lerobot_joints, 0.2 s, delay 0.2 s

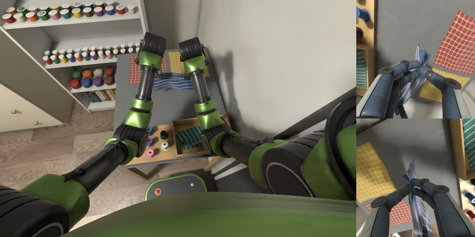R joints -9 22 103 -18 -89 -157, 622 -168 175, 0 0 -100, -95 32 0, 0, tips 0 -12 142, 12 -1 144, -12 0 144. L joints -26 34 88 -20 -87 -152, 648 -9 194, -1 0 -100, 99 13 -1, 0, tips 0 12 141, 12 0 140, -12 4 144. Torso joints 603. Base. Camera 96 -12 808, 43 -8 -90, -18 -98 0
{"right_j1.pos": -9.2, "right_j2.pos": 22.4, "right_j3.pos": 103.1, "right_j4.pos": -17.7, "right_j5.pos": -89.0, "right_j6.pos": -157.4, "right_grip.pos": 0, "right_thumb_x.pos": 0.0, "right_thumb_y.pos": -12.4, "right_thumb_z.pos": 142.3, "right_index_x.pos": 11.5, "right_index_y.pos": -1.1, "right_index_z.pos": 143.7, "right_middle_x.pos": -11.5, "right_middle_y.pos": -0.2, "right_middle_z.pos": 144.4, "left_j1.pos": -25.6, "left_j2.pos": 33.5, "left_j3.pos": 87.9, "left_j4.pos": -20.3, "left_j5.pos": -86.7, "left_j6.pos": -152.1, "left_grip.pos": 0, "left_thumb_x.pos": 0.0, "left_thumb_y.pos": 12.5, "left_thumb_z.pos": 141.2, "left_index_x.pos": 11.5, "left_index_y.pos": -0.3, "left_index_z.pos": 140.1, "left_middle_x.pos": -11.5, "left_middle_y.pos": 4.1, "left_middle_z.pos": 143.8, "t1.pos": 603.1, "forward.pos": 0.0, "left.pos": 0.0, "turn_left.pos": 0.0}

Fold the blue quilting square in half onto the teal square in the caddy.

{"right_j1.pos": -11.5, "right_j2.pos": 29.5, "right_j3.pos": 90.0, "right_j4.pos": -17.2, "right_j5.pos": -82.8, "right_j6.pos": -156.5, "right_grip.pos": 0, "right_thumb_x.pos": 0.0, "right_thumb_y.pos": 10.6, "right_thumb_z.pos": 129.4, "right_index_x.pos": 11.5, "right_index_y.pos": -18.8, "right_index_z.pos": 132.8, "right_middle_x.pos": -11.5, "right_middle_y.pos": -20.0, "right_middle_z.pos": 132.3, "left_j1.pos": -19.8, "left_j2.pos": 38.5, "left_j3.pos": 78.0, "left_j4.pos": -17.7, "left_j5.pos": -80.2, "left_j6.pos": -155.0, "left_grip.pos": 0, "left_thumb_x.pos": 0.0, "left_thumb_y.pos": -7.7, "left_thumb_z.pos": 130.3, "left_index_x.pos": 11.5, "left_index_y.pos": 6.0, "left_index_z.pos": 136.6, "left_middle_x.pos": -11.5, "left_middle_y.pos": 22.8, "left_middle_z.pos": 132.0, "t1.pos": 603.1, "forward.pos": 0.0, "left.pos": 0.1, "turn_left.pos": 0.0}
